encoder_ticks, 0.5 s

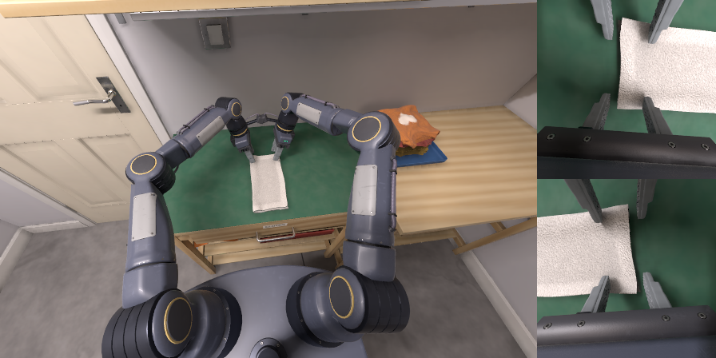R joints 7 63 28 55 -29 74 -70, 613 -104 830, -10 28 -96, 99 0 -11, 47. L joints 7 82 69 49 -69 87 -49, 612 -7 830, -10 -27 -96, -99 0 10, 47. Torso joints 446. Base. Head -7 54. Camera 47 -9 1450, 58 -7 -81, -12 -99 0
2128,2763,2365,2678,1718,2887,1256,47,2124,2976,2831,2608,1260,3036,1486,47,446,0,0,2048,1971,2666

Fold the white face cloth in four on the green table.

2139,2776,2366,2688,1719,2862,1249,47,2138,2988,2826,2626,1261,3012,1488,47,446,0,0,2048,1971,2666
